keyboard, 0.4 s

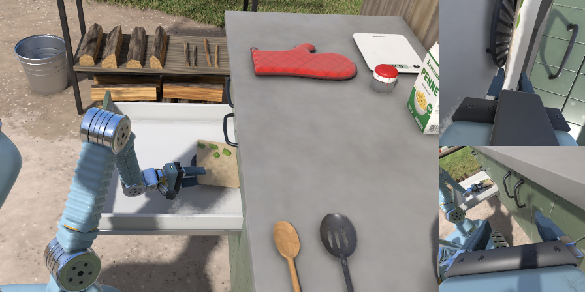R 29 768 183, 31 47 83, 92 7 -39, 94. L -4 1078 1060, 90 21 37, 20 -98 8, 35. Camera 1138, 4 66 75, 100 -6 0

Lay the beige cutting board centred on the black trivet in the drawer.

L> d2 w1 z55
